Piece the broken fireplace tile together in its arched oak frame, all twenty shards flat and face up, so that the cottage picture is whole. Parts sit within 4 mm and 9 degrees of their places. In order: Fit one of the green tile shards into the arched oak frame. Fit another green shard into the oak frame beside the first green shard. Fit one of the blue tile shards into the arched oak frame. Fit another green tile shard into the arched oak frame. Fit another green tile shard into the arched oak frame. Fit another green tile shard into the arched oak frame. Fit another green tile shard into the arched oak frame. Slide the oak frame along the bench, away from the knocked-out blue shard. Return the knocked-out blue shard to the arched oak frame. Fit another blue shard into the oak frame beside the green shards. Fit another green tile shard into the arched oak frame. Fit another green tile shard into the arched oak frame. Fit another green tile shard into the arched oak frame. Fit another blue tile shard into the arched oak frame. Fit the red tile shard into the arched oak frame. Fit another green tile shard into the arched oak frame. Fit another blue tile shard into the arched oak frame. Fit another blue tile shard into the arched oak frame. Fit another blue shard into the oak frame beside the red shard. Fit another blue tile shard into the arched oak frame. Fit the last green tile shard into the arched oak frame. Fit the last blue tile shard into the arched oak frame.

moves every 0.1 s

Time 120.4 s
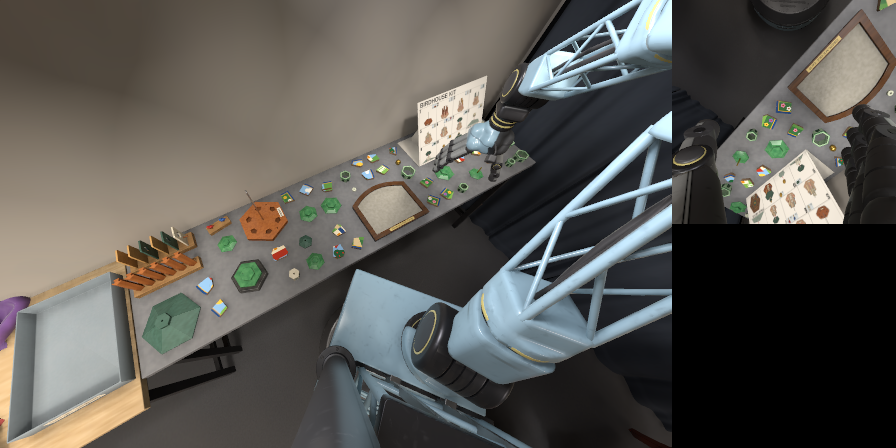C563 R608647378500600500406500535152t500408676i530590678m500590678r470590678e581508289 E521563

hold
B500500497
B500500487
B500500474
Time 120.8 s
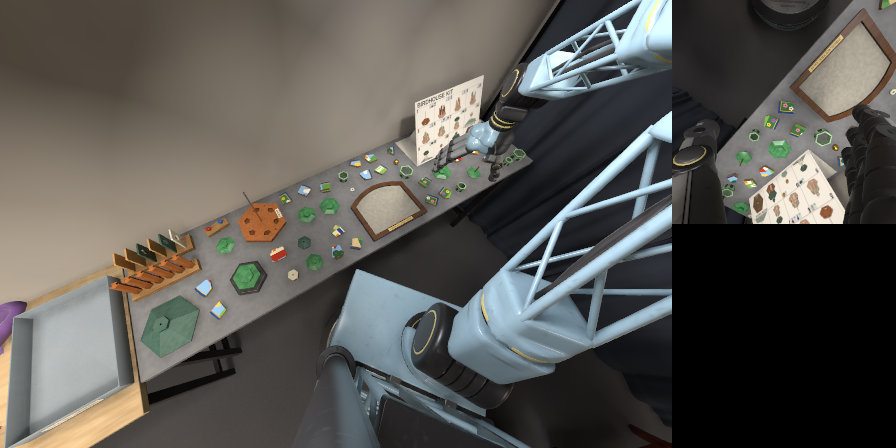C563 R608647377500600500406500535152t500408676i530590678m500590678r470590678e580508290 E521563

R502500499 B500500461
B500500450
B500500440
R501500500 B500500432
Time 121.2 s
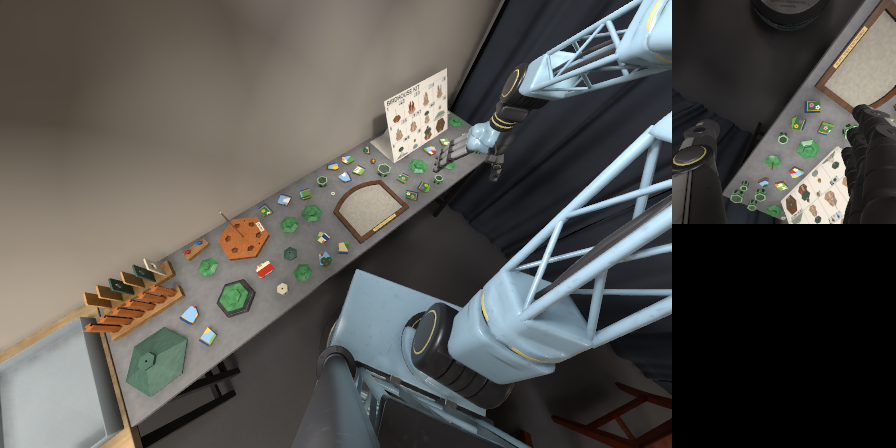C563 R609647377500600500406500535152t500408676i530590678m500590678r470590678e579508290 E521563

B500500427
R501500499 B500500424
B500500424
B500500426
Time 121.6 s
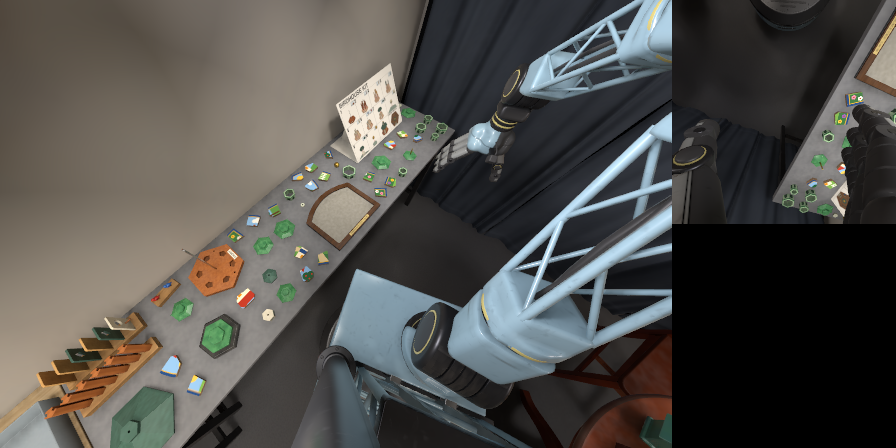C563 R609647377500600500406500535152t500408676i530590678m500590678r470590678e579508290 E521563

B500500430
B500500437
B500500447
B500500458
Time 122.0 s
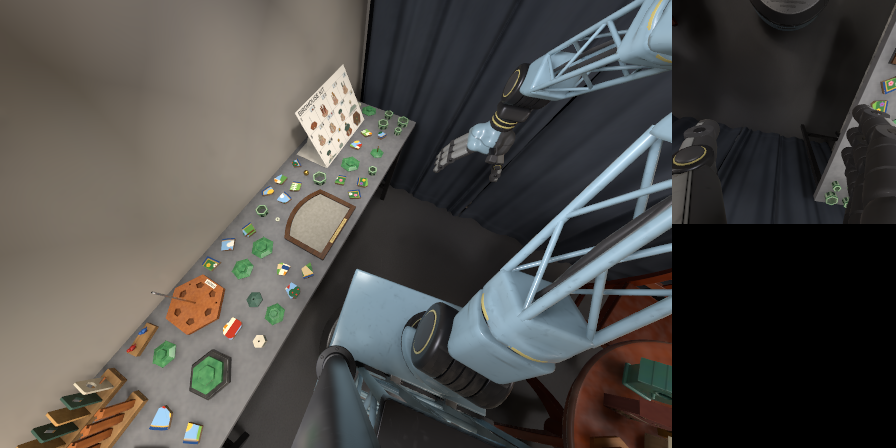C563 R609647377500600501406500535152t500408676i530590678m500590678r470590678e580508290 E521563

R499500501 B500500470
R499500501 B500500483
R498500501 B503500494
B512500500
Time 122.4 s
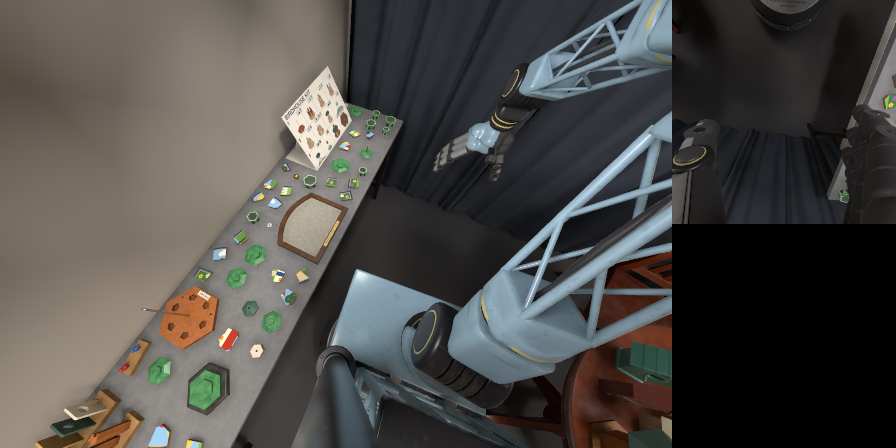C563 R608647378500600501406500535152t500408676i530590678m500590678r470590678e581508290 E521563

B526500501
R501501502 B539500501
B550500500
B558500500
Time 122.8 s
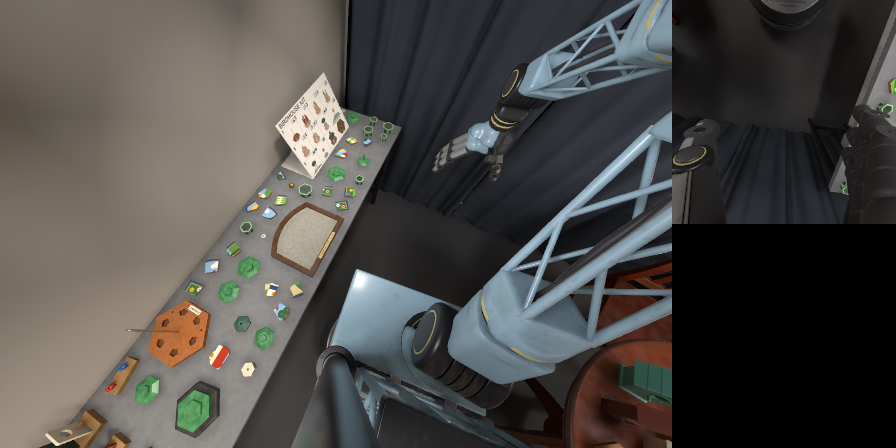C563 R608647378500600501406500535152t500408676i530590678m500590678r470590678e580508287 E521563

B564500500
B566500500
B565500500
B561500500
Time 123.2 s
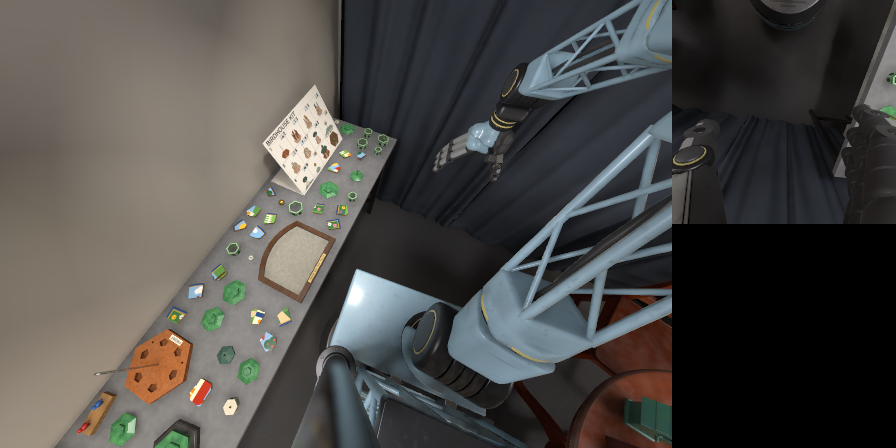C563 R608647378500600500406500535152t500408676i530590678m500590678r470590678e579508286 E521563

B553500500
B542500500
B529500500
B515500500
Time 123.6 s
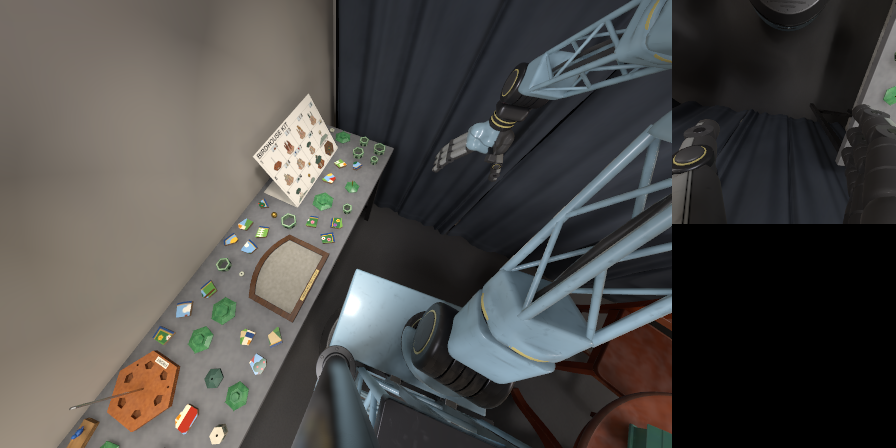C563 R608647378500600500406500535152t500408676i530590678m500590678r470590678e580508289 E521563

B505500502
B500500507
B499500515
B498500522
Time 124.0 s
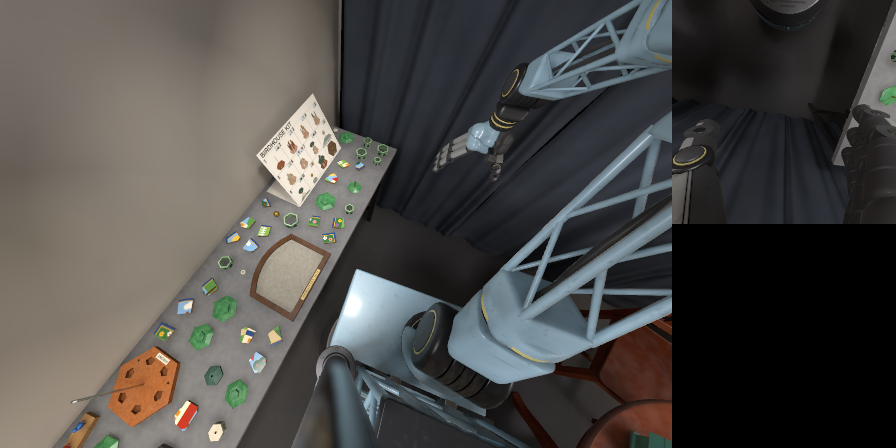C563 R608647378500600500406500535152t500408676i530590678m500590678r470590678e581508289 E521563

R499500500 B498500529
B498500536
R499500500 B498500543
B498500549
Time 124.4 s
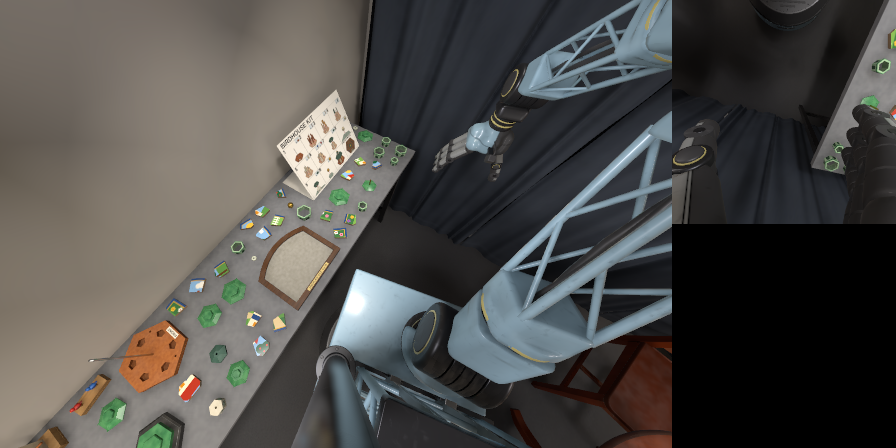C563 R608647378500600500406500535152t500408676i530590678m500590678r470590678e582508289 E521563

R499499500 B497500554
B497500560
B497500565
R499500500 B497500570
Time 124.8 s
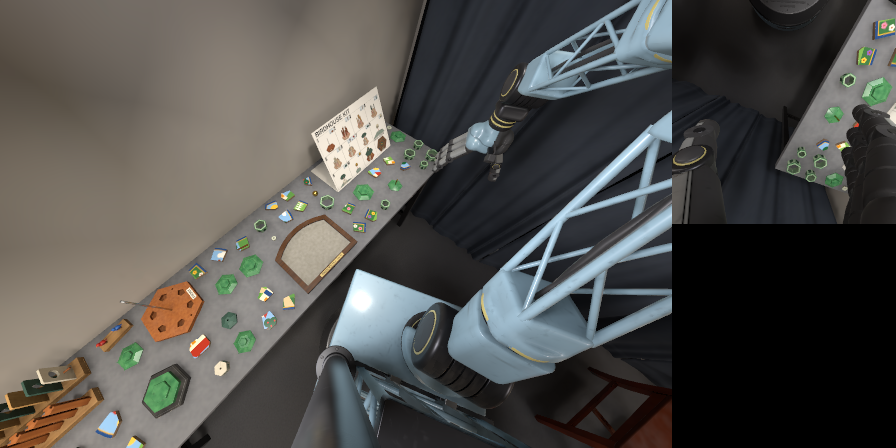C563 R608647378500600500406500535152t500408676i530590678m500590678r470590678e582508289 E521563

B497500573
B497500577
B497500580
B496500582
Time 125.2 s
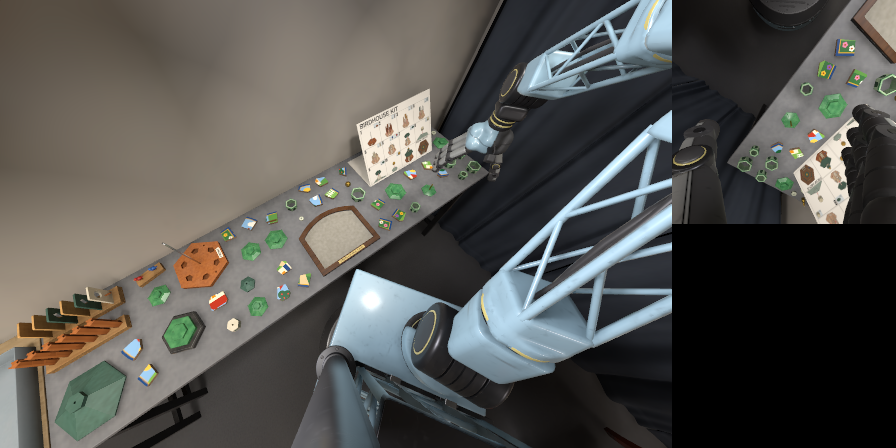C563 R608647378500600500406500535152t500408676i530590678m500590678r470590678e582508289 E521563

B496500583
B496500585
R500500500 B496500586
B496500585
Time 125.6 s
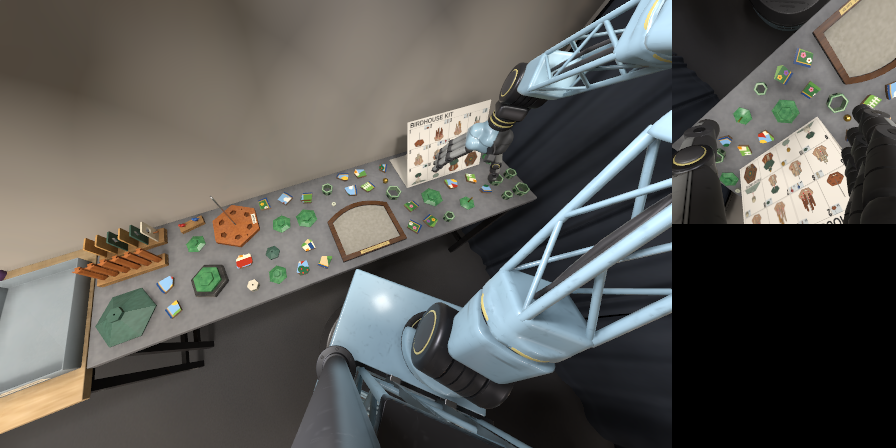C563 R608647378500600500406500535152t500408676i530590678m500590678r470590678e582508289 E521563

B496500584
B497500582
B497500580
B497500578
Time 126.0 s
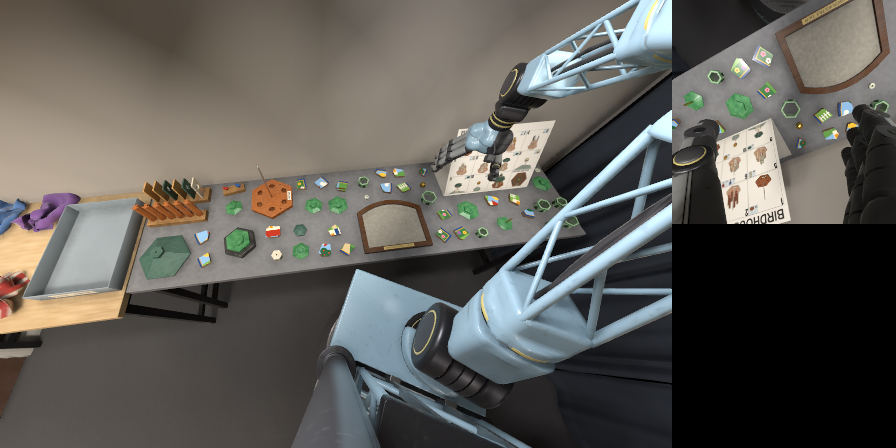C563 R608647378500600500406500535152t500408676i530590678m500590678r470590678e582508289 E521563

B496500575
B496500571
B497500566
B497500561
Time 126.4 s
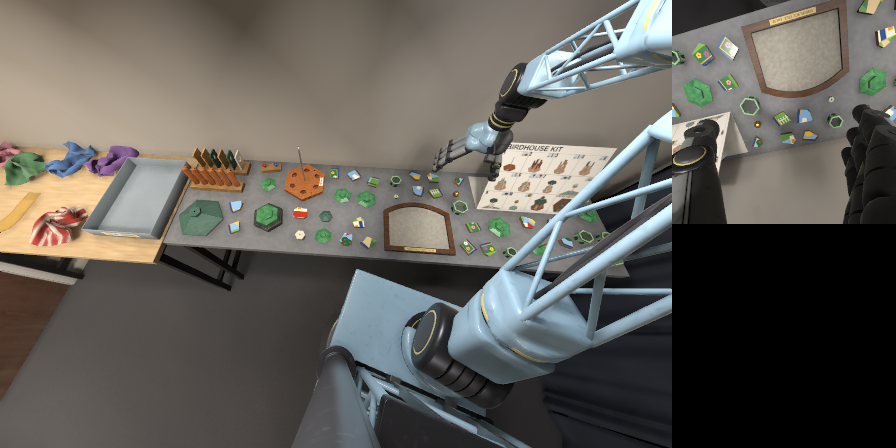C563 R608647378500600500406500535152t500408676i530590678m500590678r470590678e582508289 E521563

R501500500 B498500556
B498500550
B498500544
B498500537
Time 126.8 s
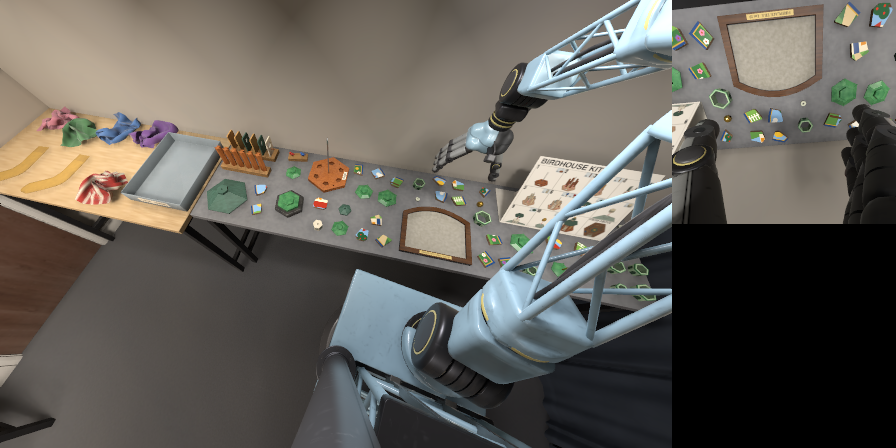C563 R608647378500600500406500535152t500408676i530590678m500590678r470590678e581508289 E521563

R501500499 B498500531
B499500524
B499500517
R501500499 B500500509
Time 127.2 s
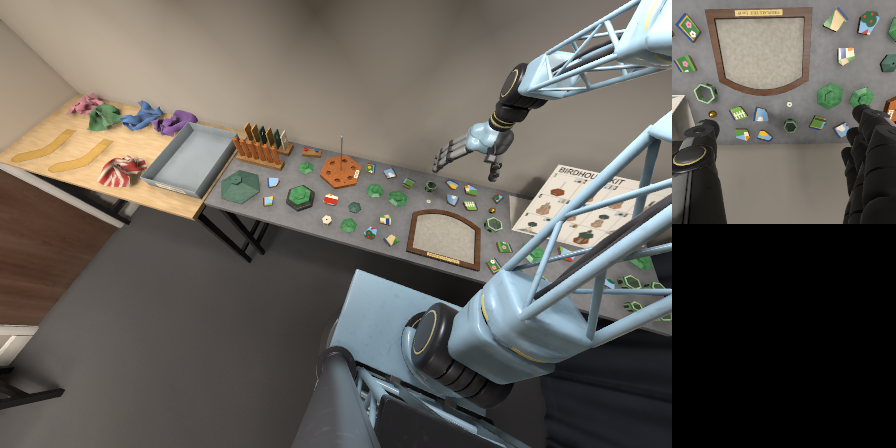C563 R608647378500600500406500535152t500408676i530590678m500590678r470590678e581508289 E521563

hold
hold
hold
hold
R500501500
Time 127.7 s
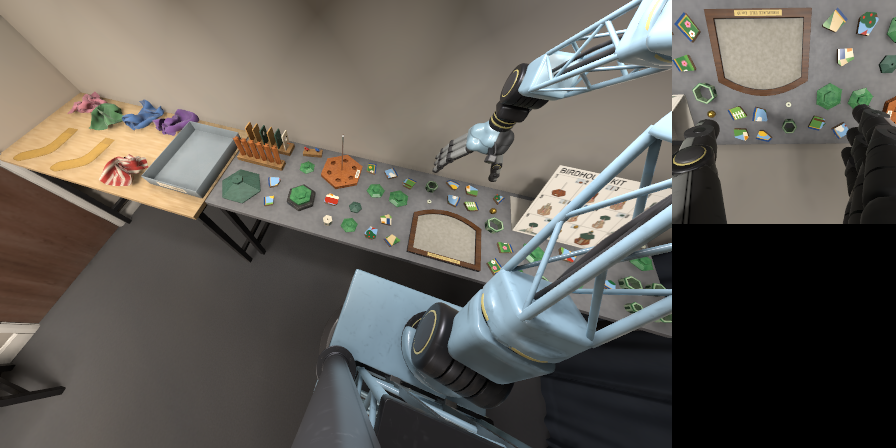C563 R608647377500600501406500535152t500408676i530590678m500590678r470590678e581508289 E521563

R500507500e500507500
R500515500e500515500
R500522500e500522500
R500526500e501524502
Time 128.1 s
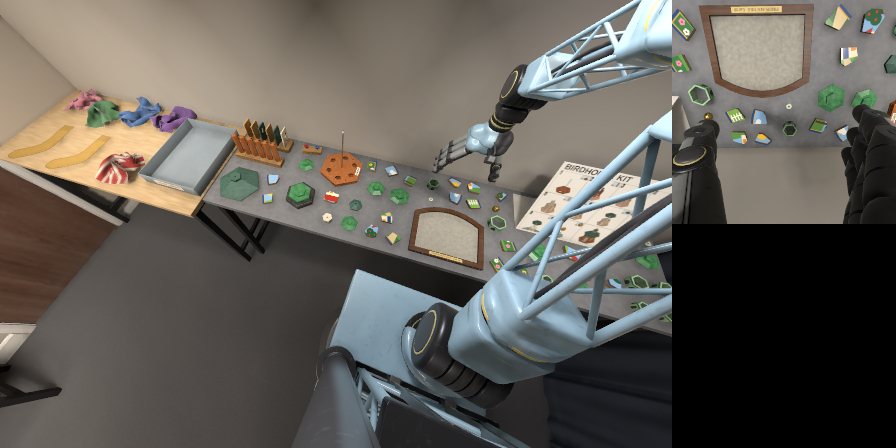C563 R608648378500600500406500535152t500408676i530590678m500590678r470590678e581507290 E521563

R500526500e501524502
R500525500e500523501
R500523500e500522500
R499522500e500522500
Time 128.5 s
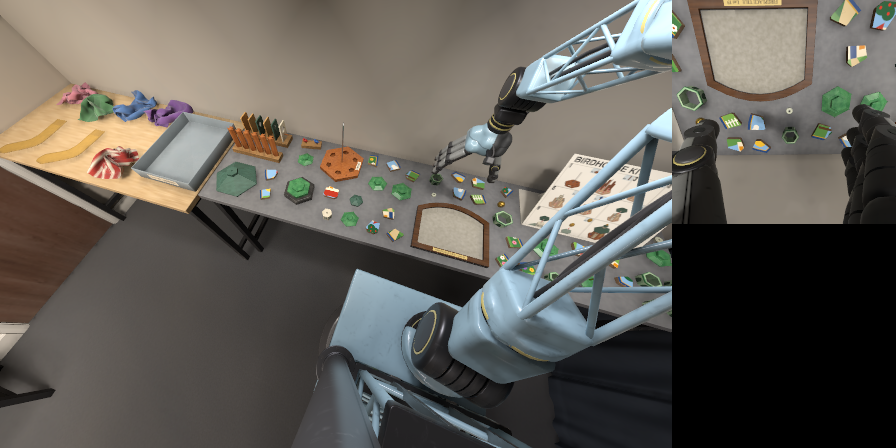C563 R608649377500600500406500535152t500408676i530590678m500590678r470590678e581507291 E521563

R500521500e500521499
R500520500e499521499
R500517500e499520498
R500512500e498517496
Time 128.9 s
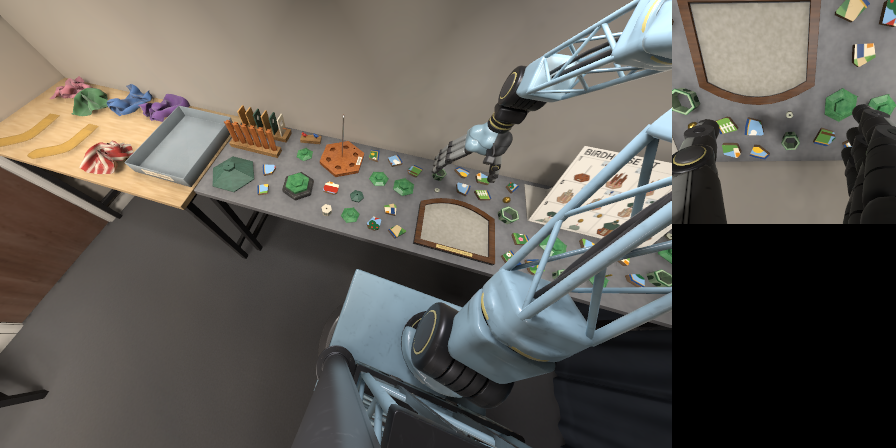C563 R608648378500600501406500535152t500408676i530590678m500590678r470590678e581507290 E521563

hold
hold
hold
hold
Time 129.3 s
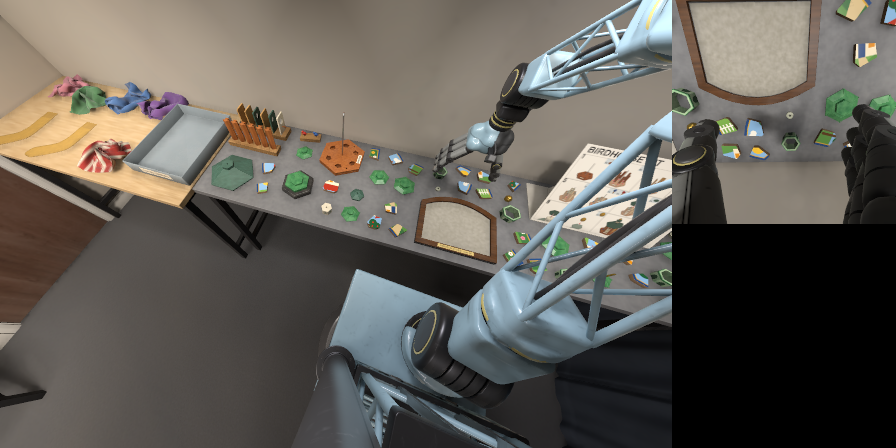C563 R608647378500600501406500535152t500408676i530590678m500590678r470590678e580508289 E521563

hold
E494500
E474500
E444499
E420499
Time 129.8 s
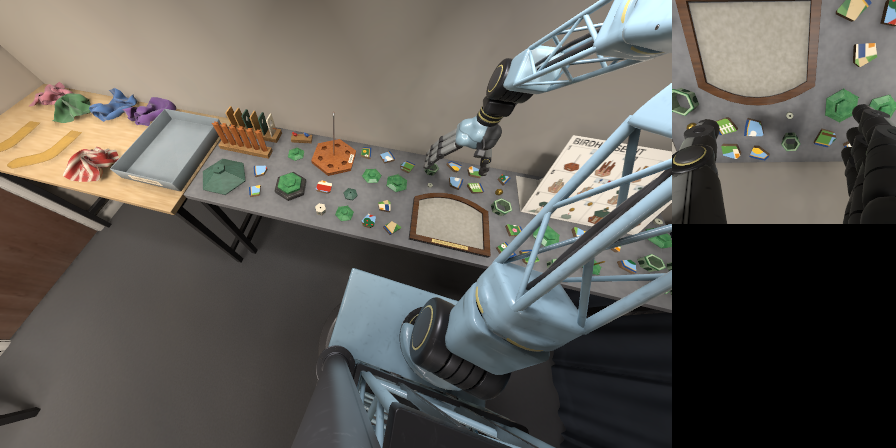C563 R596647386500600501404500528152t500408676i530590678m500590678r470590678e576508296 E516563

E415499
E435499
hold
hold
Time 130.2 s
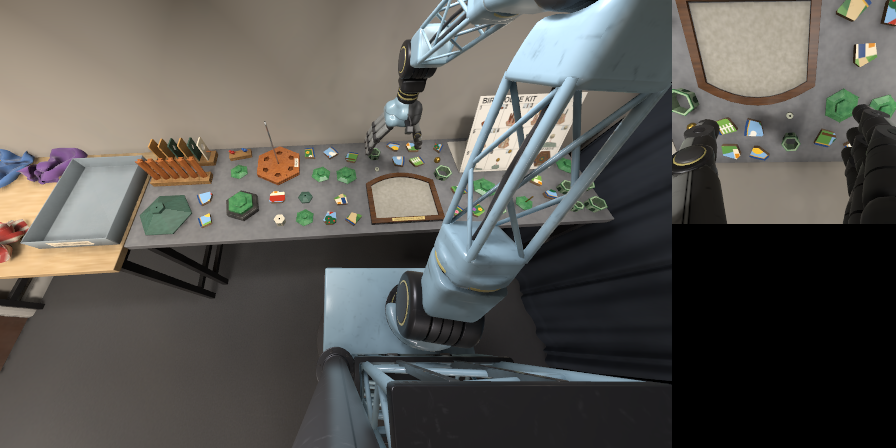C563 R548647408500600501400500498152t500408676i530590678m500590678r470590678e554508316 E499563

hold
hold
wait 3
Ri500504499r500504499
Ri500514494r500514494
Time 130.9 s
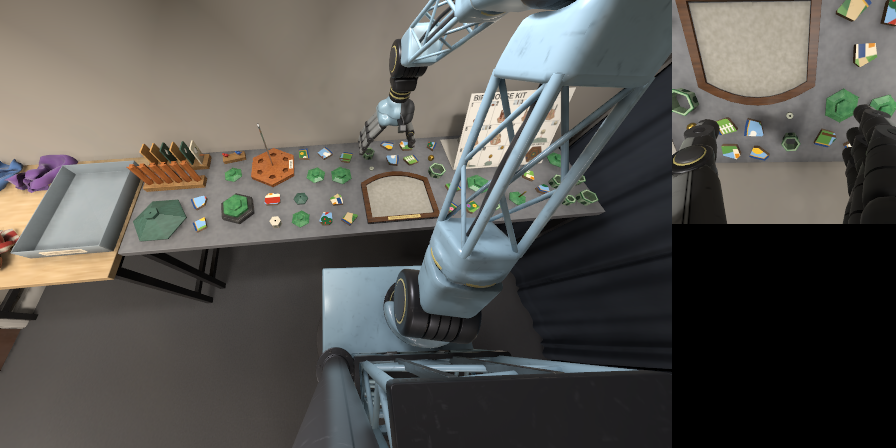C563 R545647408500600501400500497152t500408676i530593677m500590678r470593677e553508317 E498563

Ri500522488r500522488
Ri500520488r500520488
Ri500516489r500516489
Ri500514489r500514489
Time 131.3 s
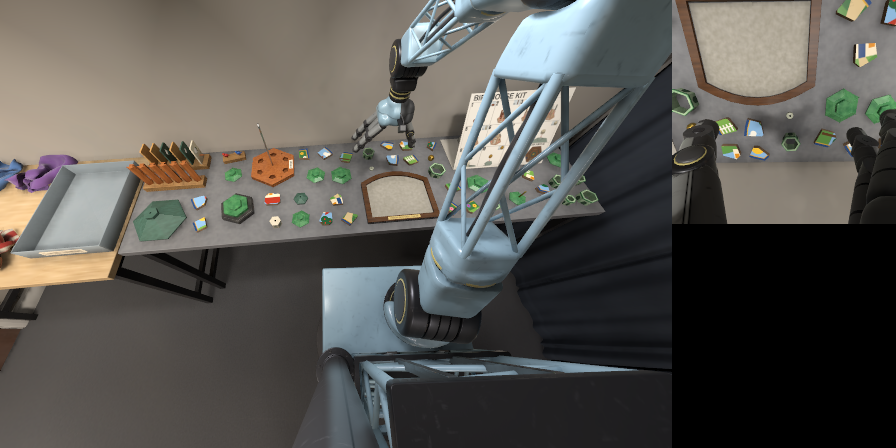C563 R545647408500600501400500497152t500407676i530616664m500590678r470616664e553508317 E498563

Ri500510492
hold
Rt500501500
R501500499500501500500t500504500m500496500
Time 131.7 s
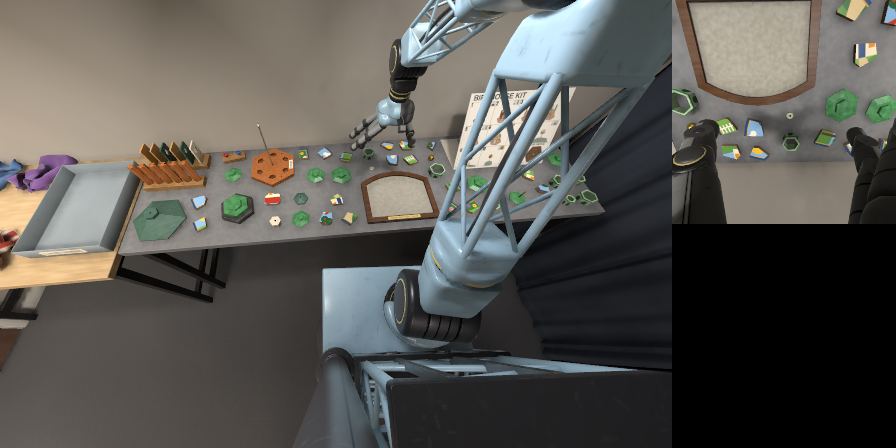C563 R545647408500600501400500497152t500408676i530625657m500590678r470624658e553508317 E498563

R502501499500502500500t500507500m500493500r500501499
R506503497499507500500t500510500m500490500
R511505495498512501500t500511500m500490500
R516508493498516502500t500509499m500490499
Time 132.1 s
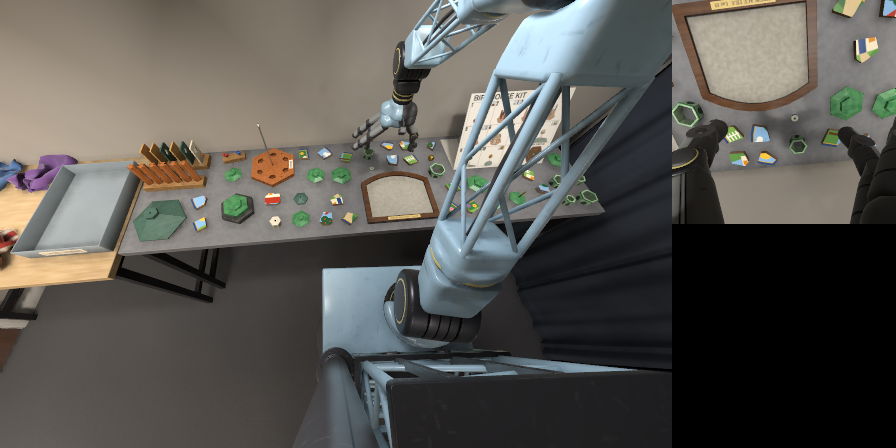C563 R548648407499600499400499509134t500420676i530625657m500577679r470624657e553508317 E498563

R520509492498518502500t500507499m500490499
R521511491498519502500t500506500m500490500
R521511490498519502500t500506500m500490500
R523511489498519502500t500507500m500489500
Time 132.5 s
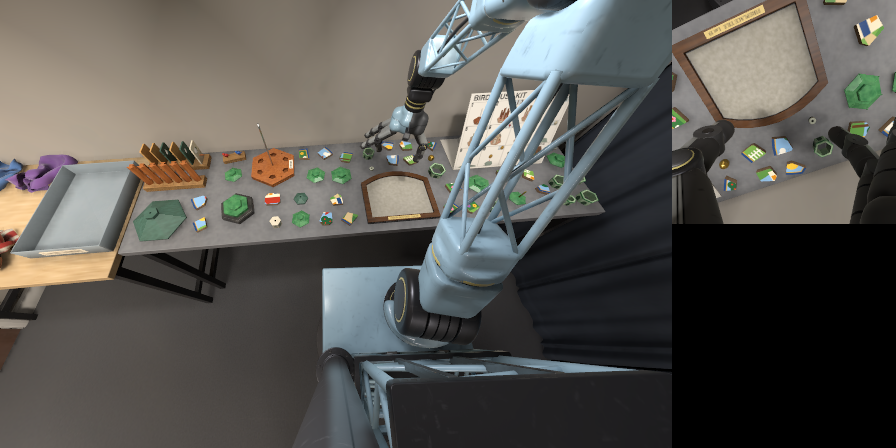C563 R556653403495600497406497535114t500427676i530625657m500565678r470624657e556508318 E498563

R522510490499519502500t500508500m500488500
R522511490499519502500t500508500m500488500
R522511489499519502500t500508500m500489500
R523511489499519502500t500509500m500489497
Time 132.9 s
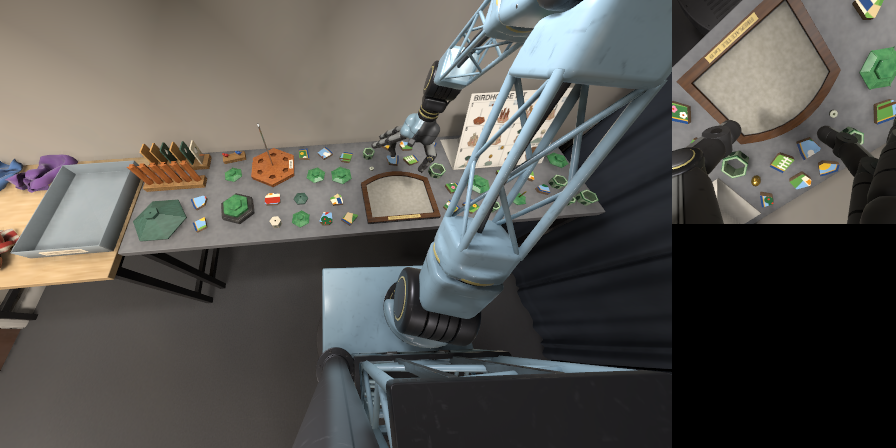C563 R565657399492600497420495560092t500436676i530625657m500551678r470624657e559509318 E498563

R522511490499519502500t500509500m500489492
R522511490499519503500t500509500m500489487
R522511490499519503500t500509500m500490486
R522511489499519502500t500509499m500496492
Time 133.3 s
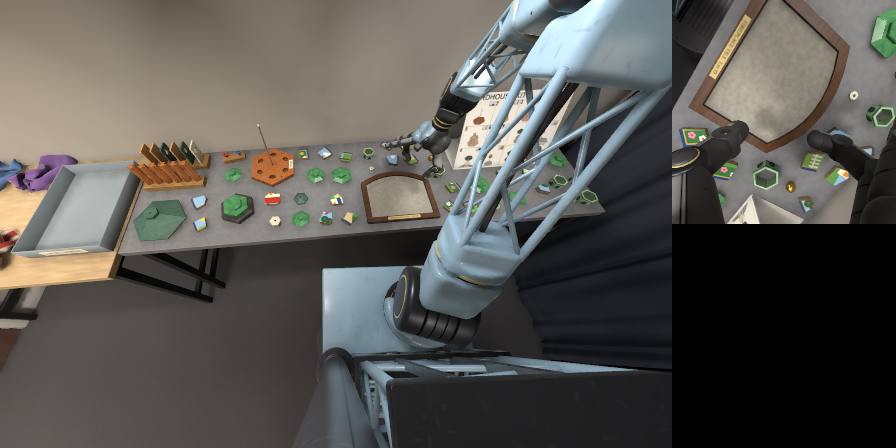C563 R574662395487599499439493579067t500446676i530625657m500535663r470624657e562509319 E498563

R522511489500519502500t500510495m500497495
R522511489500519503500t500511490
R523510489501519503500t500511486
R522511489500519502500t500509487
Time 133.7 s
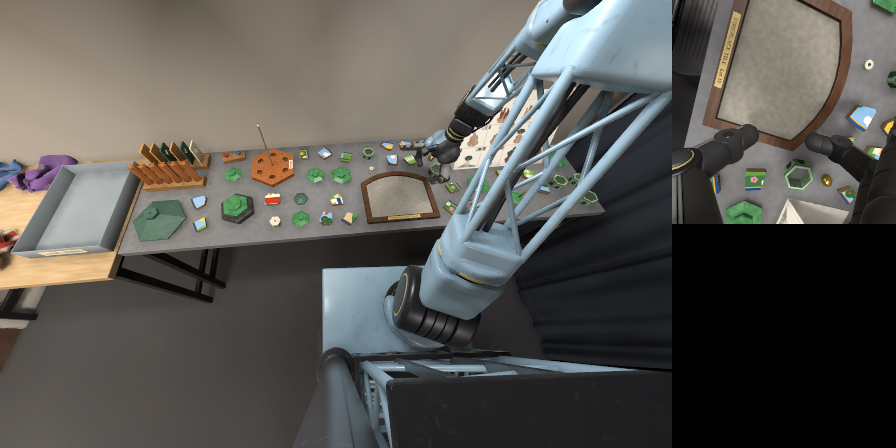C563 R583667390483599503464491593051t500460665i530625657m500534660r470624657e567510319 E498563

R521511489501519502500t500503493
R521511490501519502500t500501496
R522511489501519503500t500501498
R522511489501519503500t500500503m500496499r500499501
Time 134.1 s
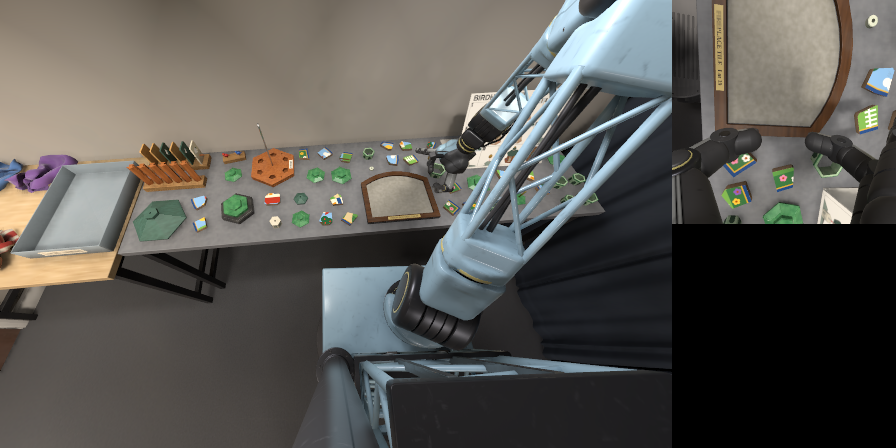C563 R592671386481598509490489599047t500463658i530625657m500534660r470624657e572511319 E498563

R522511489502519502500t500498504m500499500r500501500
R521511489502519502500t500500499m500501500
R521511489502519502500t500502497
R522511489502519502500m500501500
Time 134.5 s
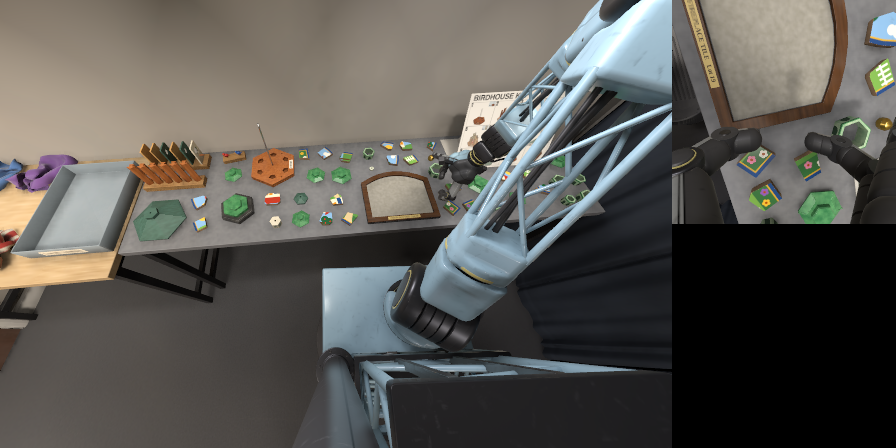C563 R601676382481597517518487597047t500464658i530625657m500533660r470624657e577512318 E498563

R522511489502519501500t500501499
R522510489502519501500
R521511489502519501500
R521511489502519501500
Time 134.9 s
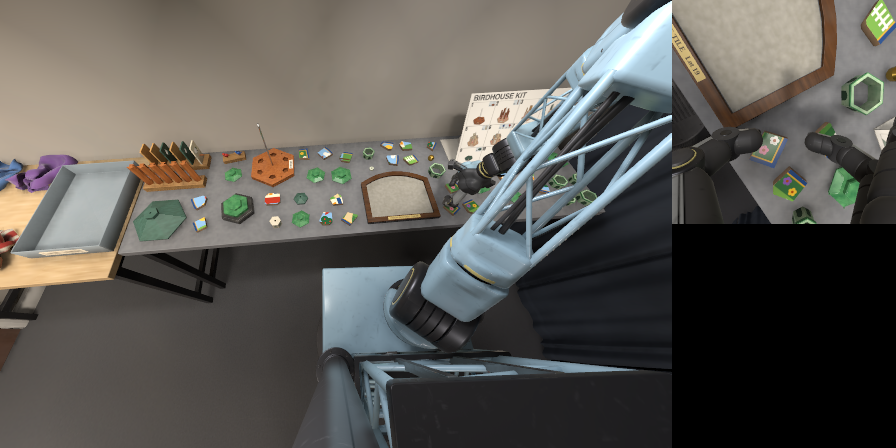C563 R610680378485596524544485588046t500464658i530625657m500533660r470624658e584513317 E498563

R520511490502519501500
R519509491503518501500
R516508491503517501500
R511506493502512500500
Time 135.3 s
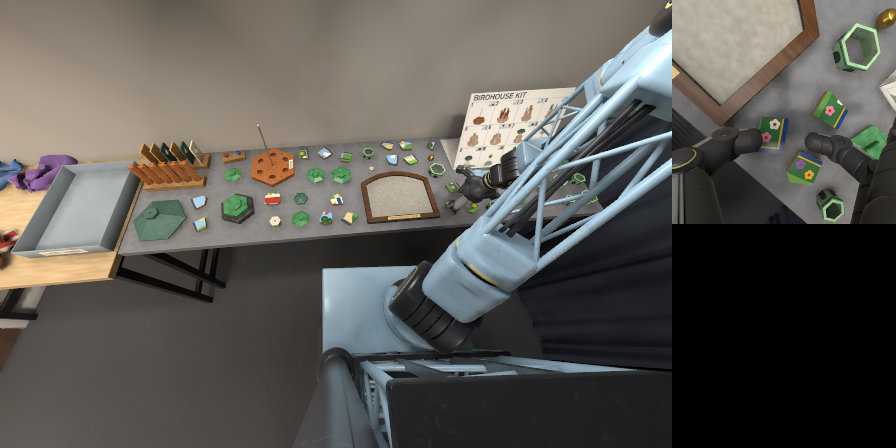C563 R618684374490595530565483574046t500464658i530625657m500533660r470624658e591515315 E498563

R505503497501507500500
R502501499500503500500
R501500499500501500500
R500500500
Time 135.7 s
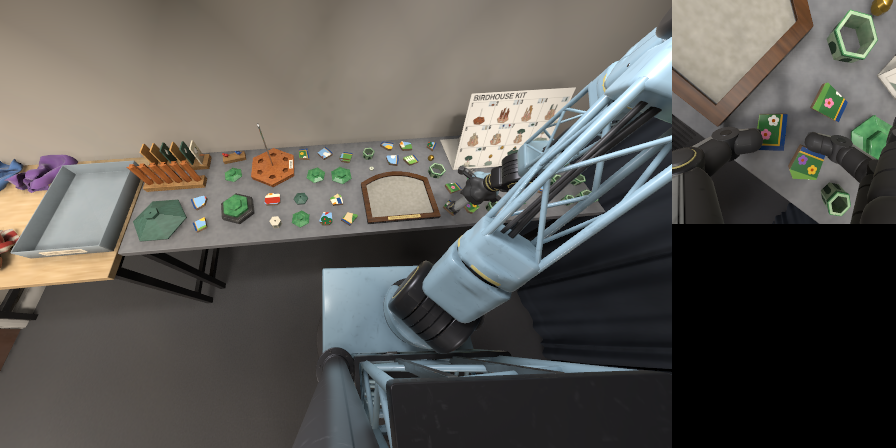C563 R619685374492595531568483571046t500464658i530624657m500533660r470624658e593515314 E498563

hold
Re497500503
R499505499
R498513497
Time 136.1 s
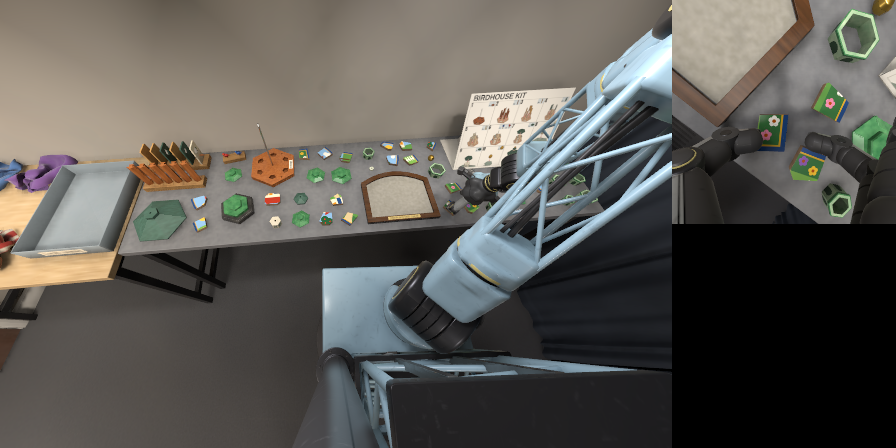C563 R619686374492595531568483571046t500464658i530625657m500533660r470624658e593515314 E498563

R497519495
R497520494
R498518496
R500516499
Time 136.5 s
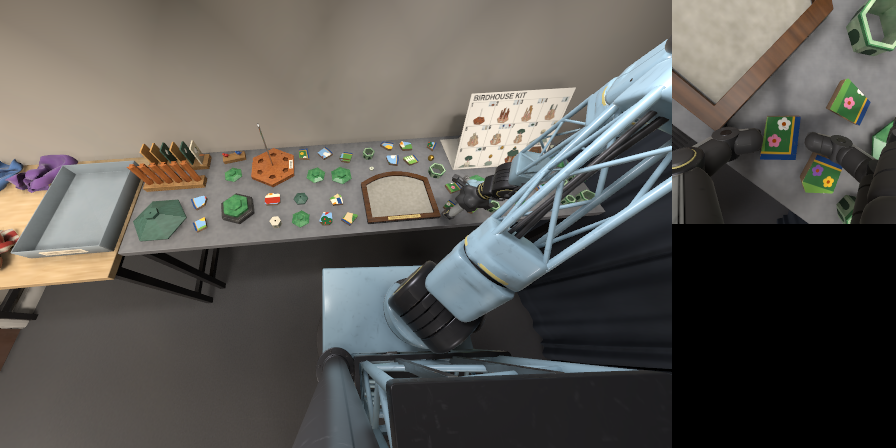C563 R618694372492595531568483571046t500464658i530624657m500533660r470624658e602520315 E498563

R500512500
R500508500
R500504500
hold
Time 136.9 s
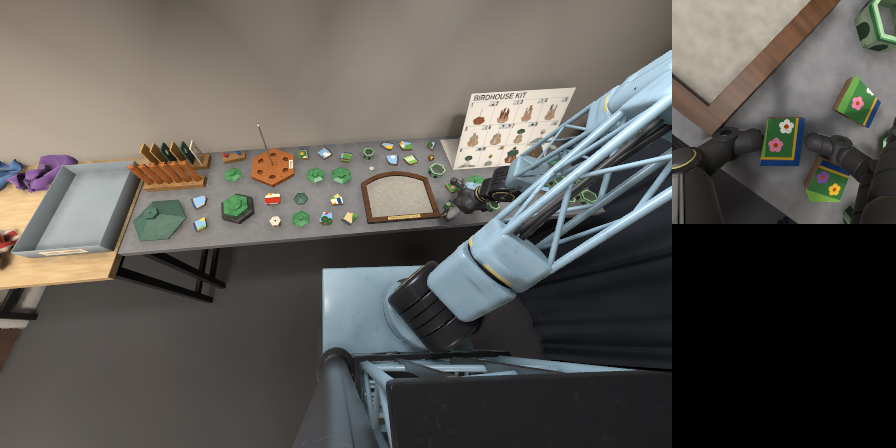C563 R617697372491595531568483571046t500465657i530625657m500533660r470624658e608523314 E498563

Rt500499500r500501499
R500500500t500502500m500496500
Rt500506500m500493500
Rt500509501m500490500
Rt500511500m500494500
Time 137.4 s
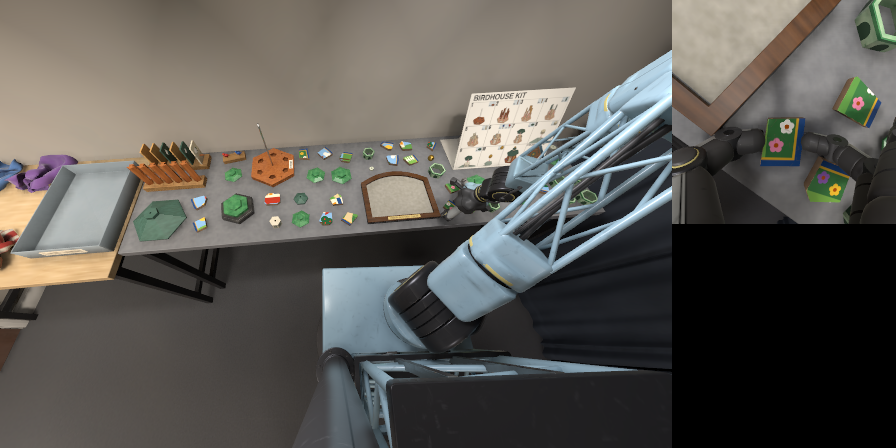C563 R617697372492595531568483571038t500468658i530624657m500529660r470623658e608523314 E498563

Rt500501500m500498499r500500499
Rt500501498i500495504m500495497r500497503
R500500500i500492507m500494497r500493505
R500497500t500503498i500492506m500493497r500493505
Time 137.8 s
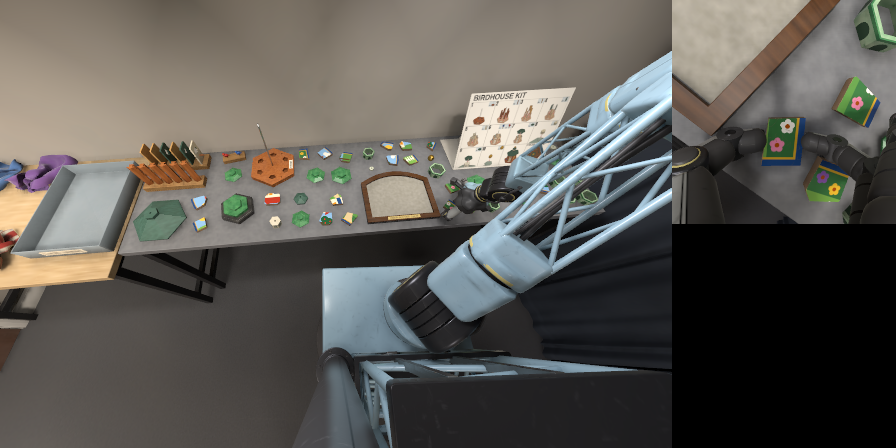C563 R617697372492595531568483571038t500468658i530620661m500529660r470619662e608523314 E498563

R500493500i500492506m500494498r500493505
R500489500t500503499i500492506m500495498r500492505
R500486500t500502500i500492505m500497499r500492505
R500486500i500496502
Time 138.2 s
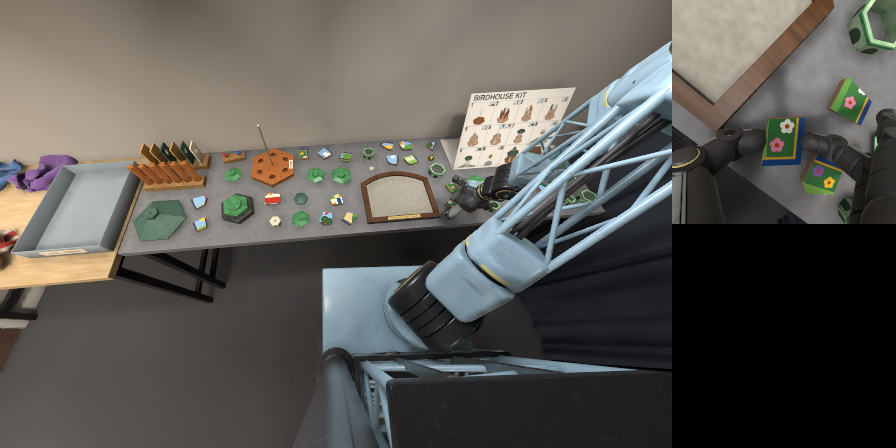C563 R617693372492595531568483571037t500468658i530610668m500529660r470609669e602520314 E498563

R500489500i500500499r500499501
Ri500500499m500496499
Rt500503499i500499501m500495498
Ri500497502r500498501
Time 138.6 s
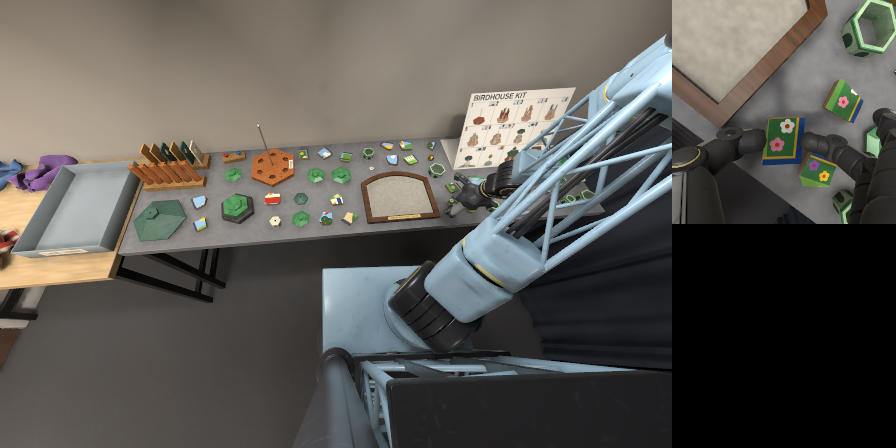C563 R618690372492595531568483571037t500468658i530608669m500529660r470608670e599518314 E498563

Rt500504499i500495503m500494498r500496502
R499498500i500494504r500495502
R500495500i500494503r500495503
R500491500r500496502
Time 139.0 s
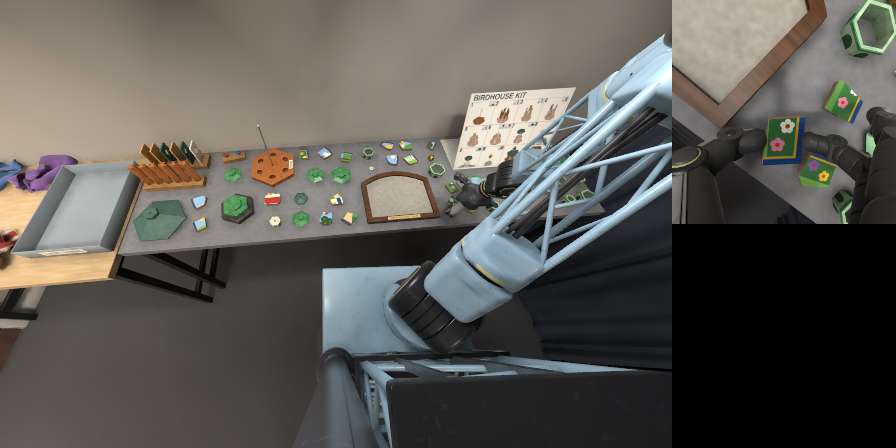C563 R617690372492595531568483571037t500469658i530603672m500529660r470603672e598517314 E498563

R500489500
R499492500500497500500i500499501r500498501
R497496500500493500500
R492499499500482500500
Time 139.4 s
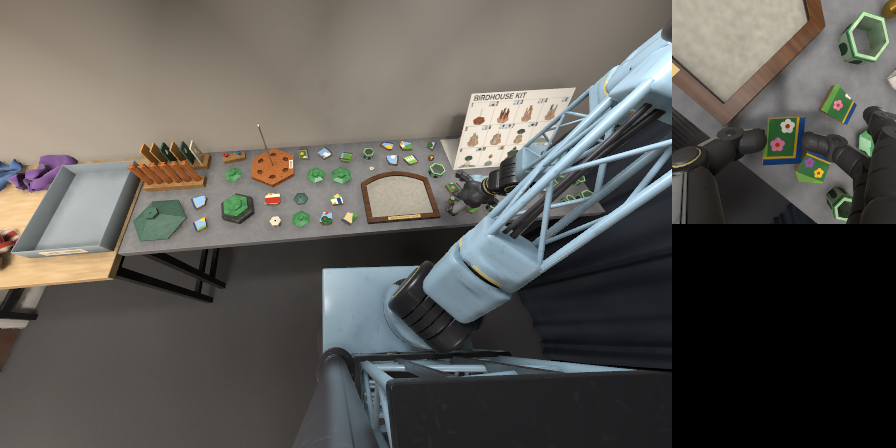C563 R617686372490595531565483574037t500469658i530600674m500529661r470600674e594516313 E498563

R485500499500470500500
R478500499500460499500
R474500498500456499500
R471500498500454500500e494503512
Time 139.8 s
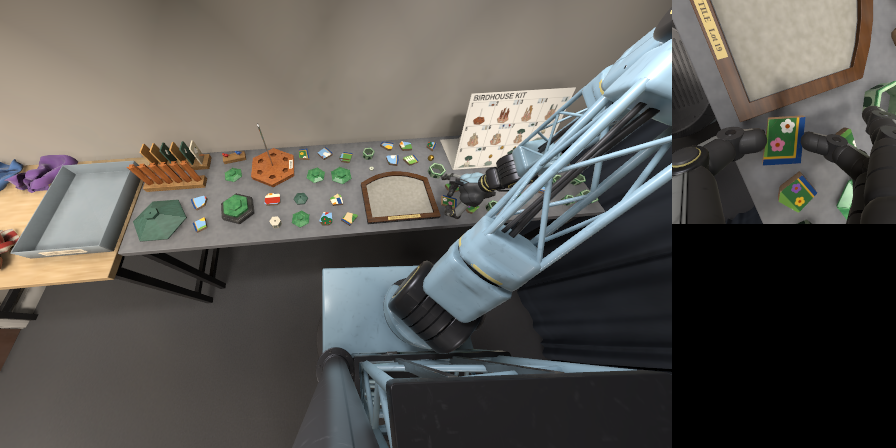C563 R608686371478595522520482596037t500469658i530600674m500529661r470600674e594516315 E498563

R470500498500454500500
R469500499500454500500
R469499498500454500500
R469499499500454500500
